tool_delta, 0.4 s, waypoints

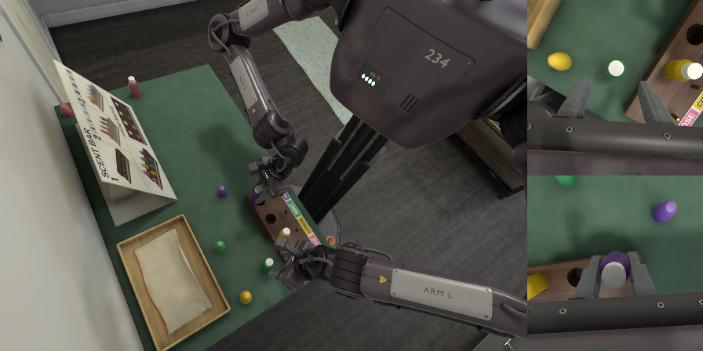R 103 801 377, -31 94 -16, -46 0 89, 31. L 165 789 170, -29 94 18, 53 0 85, 56. Base. Camera 909, 13 87 48, 99 -15 0

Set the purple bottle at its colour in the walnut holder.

R478499503502499493490 L500499500500500500500 B500500500
